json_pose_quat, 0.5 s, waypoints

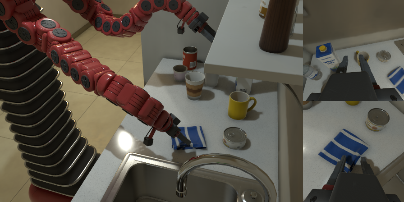R 763 -228 961, 37 46 -81, 78 -62 0, 40. L 825 97 1199, 80 -10 -59, -13 -99 0, 30. Camera 931 -994 1703, -28 76 -59, 95 32 -4
{"right": {"position": [0.763, -0.228, 0.961], "rotation": [0.136, -0.856, -0.413, -0.280], "gripper": 0.040}, "left": {"position": [0.825, 0.097, 1.199], "rotation": [0.029, 0.889, -0.056, 0.454], "gripper": 0.030}}

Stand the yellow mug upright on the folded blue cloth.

{"right": {"position": [0.762, -0.228, 0.964], "rotation": [0.145, -0.836, -0.454, -0.271]}, "left": {"position": [0.825, 0.096, 1.199]}}
